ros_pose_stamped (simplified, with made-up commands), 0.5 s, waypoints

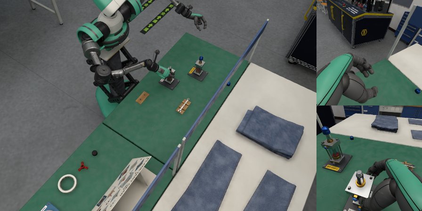R 501 45 125, 0 58 -82, 100 0 0, 51, tips 15 13 124, 24 79 125, 6 79 125, -10 43 56, -22 42 51. L 525 453 270, 70 -26 -67, -34 -94 1, 30, tips 15 -24 124, 24 -69 125, 6 -70 125, -10 -40 66, -21 -40 59. Base. Camera 1119 -1020 1574, -30 46 -84, 82 57 2
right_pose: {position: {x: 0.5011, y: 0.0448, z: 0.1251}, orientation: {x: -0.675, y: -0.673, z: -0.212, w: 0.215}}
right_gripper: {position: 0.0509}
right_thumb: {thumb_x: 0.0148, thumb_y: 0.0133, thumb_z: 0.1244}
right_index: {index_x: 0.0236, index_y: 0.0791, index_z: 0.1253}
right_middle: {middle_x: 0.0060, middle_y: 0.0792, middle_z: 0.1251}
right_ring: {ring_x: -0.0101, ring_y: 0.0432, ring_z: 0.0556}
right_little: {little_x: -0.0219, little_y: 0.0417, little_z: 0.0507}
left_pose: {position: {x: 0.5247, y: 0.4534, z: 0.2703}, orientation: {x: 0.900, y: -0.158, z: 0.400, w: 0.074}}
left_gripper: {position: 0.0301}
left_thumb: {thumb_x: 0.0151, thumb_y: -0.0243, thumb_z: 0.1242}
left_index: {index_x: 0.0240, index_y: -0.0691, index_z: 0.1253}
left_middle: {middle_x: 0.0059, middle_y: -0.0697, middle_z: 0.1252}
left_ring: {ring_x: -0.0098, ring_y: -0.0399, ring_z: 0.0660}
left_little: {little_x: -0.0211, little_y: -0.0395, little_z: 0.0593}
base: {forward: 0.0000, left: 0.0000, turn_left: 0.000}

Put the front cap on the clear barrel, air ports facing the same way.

right_pose: {position: {x: 0.5012, y: 0.0455, z: 0.1384}, orientation: {x: -0.675, y: -0.673, z: -0.213, w: 0.215}}
right_gripper: {position: 0.0665}
right_thumb: {thumb_x: 0.0145, thumb_y: 0.0034, thumb_z: 0.1244}
right_index: {index_x: 0.0237, index_y: 0.0888, index_z: 0.1252}
right_middle: {middle_x: 0.0060, middle_y: 0.0888, middle_z: 0.1252}
right_ring: {ring_x: -0.0101, ring_y: 0.0422, ring_z: 0.0571}
right_little: {little_x: -0.0219, little_y: 0.0407, little_z: 0.0517}
left_pose: {position: {x: 0.5247, y: 0.4535, z: 0.2704}, orientation: {x: 0.900, y: -0.158, z: 0.400, w: 0.074}}
left_gripper: {position: 0.0303}
left_thumb: {thumb_x: 0.0144, thumb_y: -0.0246, thumb_z: 0.1240}
left_ring: {ring_x: -0.0099, ring_y: -0.0398, ring_z: 0.0659}
left_little: {little_x: -0.0208, little_y: -0.0396, little_z: 0.0594}
base: {forward: -0.0001, left: 0.0001, turn_left: 0.000}
